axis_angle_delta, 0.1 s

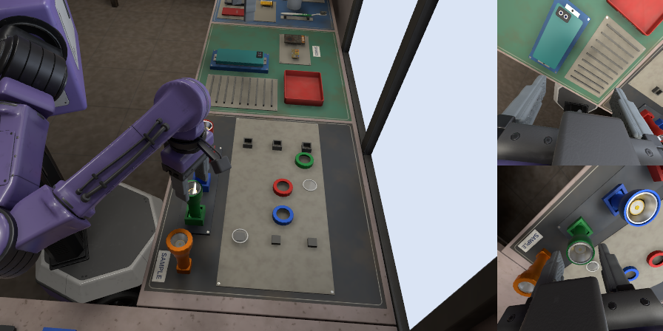R 300 -410 130, 0 1 -100, 80 60 0, 52. L 581 82 230, 0 0 -100, 0 -100 0, 94. Base. Camera 224 -873 722, 26 60 -75, 94 -35 4

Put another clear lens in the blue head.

right position: 2.1 -2.0 1.4; gripper: 5.2
left position: 0.0 0.0 0.0
base: 0.0 0.0 0.0
